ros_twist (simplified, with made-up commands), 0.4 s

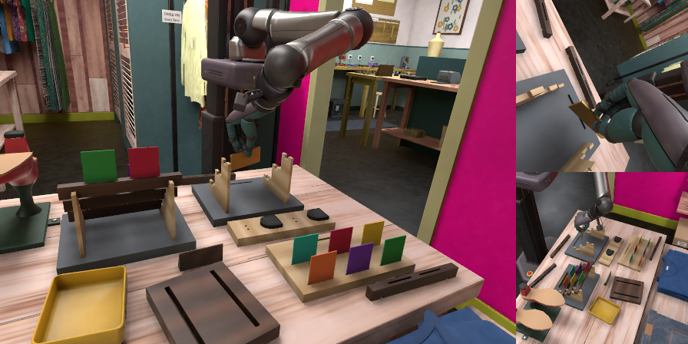R 413 -205 117, -10 24 -96, -94 -34 1, 0, tips 15 40 125, 23 55 125, 6 52 126, -10 43 56, -22 42 51. Base. Camera 1051 -581 355, -78 51 -36, 52 85 6

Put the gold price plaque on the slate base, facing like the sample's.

twist: {linear: {x: -0.067, y: -0.009, z: -0.083}, angular: {x: 0.02, y: -0.01, z: -0.67}}
gripper: {position: 0.000}
thumb: {thumb_x: 0.000, thumb_y: 0.000, thumb_z: 0.000}
index: {index_x: 0.000, index_y: 0.000, index_z: 0.000}
middle: {middle_x: 0.000, middle_y: 0.000, middle_z: 0.000}
ring: {ring_x: 0.000, ring_y: 0.000, ring_z: 0.000}
little: {little_x: 0.000, little_y: 0.000, little_z: 0.000}
cmd_vel: {linear: {x: 0.000, y: 0.000}, angular: {z: 0.000}}
